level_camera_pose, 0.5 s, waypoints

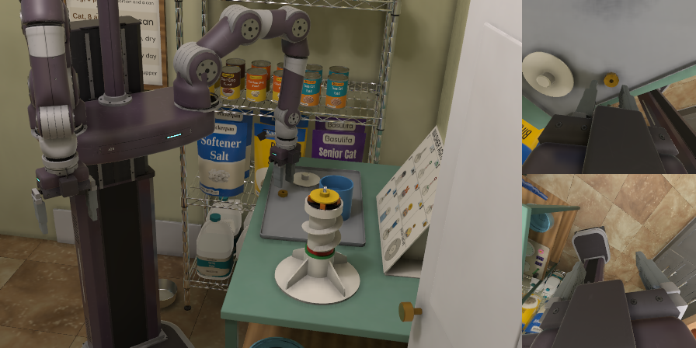R -386 694 1121, 0 100 0, -84 0 -55, 94. L 101 911 1737, 0 100 0, -71 0 -71, 41. Base. Camera 968, 1 46 89, 100 -3 0
R404674530500600500416500445094 L525728684500600500429500429041 B500500500

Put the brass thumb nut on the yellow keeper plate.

L524737683500600500429500429041
